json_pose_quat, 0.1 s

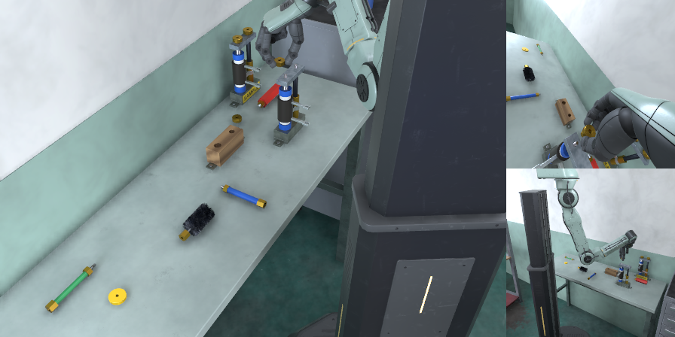R 479 221 253, 0 1 -100, 0 100 1, 21, tips 20 38 148, 31 78 149, 8 79 149, -14 51 68. Base. Camera -738 289 952, 75 1 -66, -1 -100 -3
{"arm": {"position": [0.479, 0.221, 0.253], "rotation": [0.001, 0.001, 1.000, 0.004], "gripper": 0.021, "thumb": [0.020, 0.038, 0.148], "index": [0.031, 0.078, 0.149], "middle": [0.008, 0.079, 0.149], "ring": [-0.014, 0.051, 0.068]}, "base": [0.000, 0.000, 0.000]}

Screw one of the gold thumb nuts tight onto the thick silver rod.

{"arm": {"position": [0.478, 0.212, 0.239], "rotation": [0.002, 0.004, 1.000, 0.001], "gripper": 0.006, "thumb": [0.021, 0.052, 0.144], "index": [0.030, 0.070, 0.148], "middle": [0.008, 0.073, 0.147]}}
